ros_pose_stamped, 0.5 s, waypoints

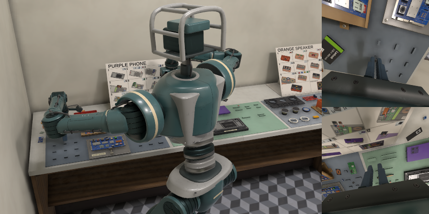R 401 -328 160, 1 1 -100, -49 -87 -1, 15. L 562 230 39, 0 0 -100, -87 50 -1, 7. Base. Camera -716 888 953, 61 -63 -48, -71 -70 1
right_pose: {position: {x: 0.4012, y: -0.3285, z: 0.1604}, orientation: {x: -0.967, y: 0.256, z: -0.003, w: 0.004}}
right_gripper: {position: 0.0148}
left_pose: {position: {x: 0.5618, y: 0.2301, z: 0.0395}, orientation: {x: -0.502, y: 0.865, z: -0.003, w: 0.001}}
left_gripper: {position: 0.0073}
base: {forward: 0.0000, left: 0.0000, turn_left: 0.000}

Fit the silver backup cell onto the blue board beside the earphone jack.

right_pose: {position: {x: 0.4012, y: -0.3286, z: 0.1604}, orientation: {x: -0.967, y: 0.256, z: -0.003, w: 0.004}}
left_pose: {position: {x: 0.5104, y: 0.1617, z: 0.0698}, orientation: {x: -0.502, y: 0.865, z: -0.003, w: 0.000}}
left_gripper: {position: 0.0000}
base: {forward: 0.0002, left: 0.0000, turn_left: 0.000}
